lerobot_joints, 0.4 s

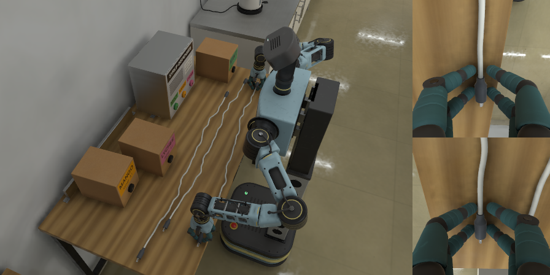R joints 96 124 -116 136 69 -78 13, 234 -435 866, 1 -4 -100, 100 5 1, 12, tips 19 -13 131, 19 15 132, -19 15 132, -19 -17 132. L joints 96 137 -113 131 72 -78 0, 181 497 866, 0 4 -100, -100 -5 0, 13, tips 19 15 131, 19 -15 131, -19 -17 132, -19 16 131. Torso joints 696. Base. Camera -48 1010 2118, 24 -60 -76, -93 -38 0
{"right_j1.pos": 95.9, "right_j2.pos": 123.6, "right_j3.pos": -116.2, "right_j4.pos": 136.5, "right_j5.pos": 69.4, "right_j6.pos": -78.1, "right_j7.pos": 13.2, "right_grip.pos": 11, "right_thumb_x.pos": 18.6, "right_thumb_y.pos": -13.2, "right_thumb_z.pos": 131.0, "right_index_x.pos": 18.6, "right_index_y.pos": 15.2, "right_index_z.pos": 131.7, "right_middle_x.pos": -18.6, "right_middle_y.pos": 14.8, "right_middle_z.pos": 132.0, "right_ring_x.pos": -18.6, "right_ring_y.pos": -17.5, "right_ring_z.pos": 131.6, "left_j1.pos": 95.7, "left_j2.pos": 137.1, "left_j3.pos": -113.2, "left_j4.pos": 130.7, "left_j5.pos": 71.8, "left_j6.pos": -78.4, "left_j7.pos": -0.3, "left_grip.pos": 12, "left_thumb_x.pos": 18.6, "left_thumb_y.pos": 14.6, "left_thumb_z.pos": 131.3, "left_index_x.pos": 18.6, "left_index_y.pos": -15.0, "left_index_z.pos": 131.1, "left_middle_x.pos": -18.6, "left_middle_y.pos": -16.6, "left_middle_z.pos": 131.5, "left_ring_x.pos": -18.6, "left_ring_y.pos": 15.8, "left_ring_z.pos": 131.4, "t1.pos": 695.8, "forward.pos": 0.0, "left.pos": 0.0, "turn_left.pos": 0.0}

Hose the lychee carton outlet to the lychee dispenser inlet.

{"right_j1.pos": 95.8, "right_j2.pos": 123.2, "right_j3.pos": -116.6, "right_j4.pos": 136.3, "right_j5.pos": 69.1, "right_j6.pos": -78.2, "right_j7.pos": 13.5, "right_grip.pos": 0, "right_thumb_x.pos": 18.6, "right_thumb_y.pos": -5.7, "right_thumb_z.pos": 131.2, "right_index_x.pos": 18.6, "right_index_y.pos": 7.9, "right_index_z.pos": 130.7, "right_middle_x.pos": -18.6, "right_middle_y.pos": 14.5, "right_middle_z.pos": 131.5, "right_ring_x.pos": -18.6, "right_ring_y.pos": -17.0, "right_ring_z.pos": 131.2, "left_j1.pos": 95.8, "left_j2.pos": 136.9, "left_j3.pos": -113.6, "left_j4.pos": 130.7, "left_j5.pos": 71.3, "left_j6.pos": -78.0, "left_j7.pos": 0.1, "left_grip.pos": 0, "left_thumb_x.pos": 18.6, "left_thumb_y.pos": 6.9, "left_thumb_z.pos": 131.4, "left_index_x.pos": 18.6, "left_index_y.pos": -7.4, "left_index_z.pos": 131.1, "left_middle_x.pos": -18.6, "left_middle_y.pos": -15.9, "left_middle_z.pos": 131.2, "left_ring_x.pos": -18.6, "left_ring_y.pos": 15.4, "left_ring_z.pos": 131.2, "t1.pos": 694.6, "forward.pos": 0.0, "left.pos": 0.0, "turn_left.pos": 0.0}
